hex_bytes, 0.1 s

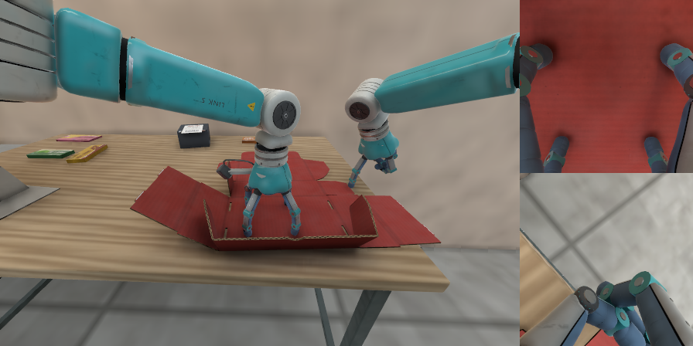R 333 238 462, 50 85 15, 17 8 -98, 0, tips 0 25 79, -11 0 94, 0 -1 108, -91 0 111. L 21 272 320, 0 100 0, -73 0 68, 113, tips 0 63 123, 63 0 123, 0 -63 123, -64 0 123. Base. Head -2 28. Camera 1066, 0 47 88, 100 0 0

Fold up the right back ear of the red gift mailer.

7F981182C7E475D829FFF80080080080080080080080080080080080080080080080080080022B800800800800800800800800800800800800800800800800800
